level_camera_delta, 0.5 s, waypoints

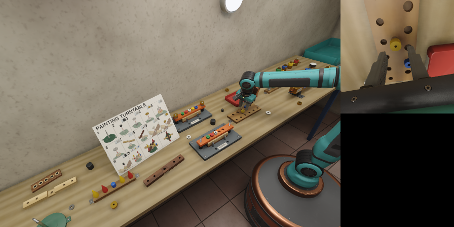R 411 769 937, 9 99 15, -64 -6 77, 35. Base. Camera 840, -7 64 77, 99 11 0

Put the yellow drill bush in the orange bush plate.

R500499502486515510500
